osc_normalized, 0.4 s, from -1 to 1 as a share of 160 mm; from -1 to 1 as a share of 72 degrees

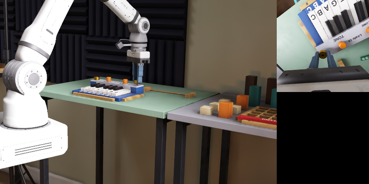R 580 26 851, -1 -1 -100, 17 99 -1, 23. Base. Camera -552 -1255 1119, 65 73 -18, 75 -66 3

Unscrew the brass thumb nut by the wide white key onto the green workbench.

[0.043, -0.041, 0.101, 0.000, 0.000, -0.129, 0.74, 0.000, 0.000, 0.000]
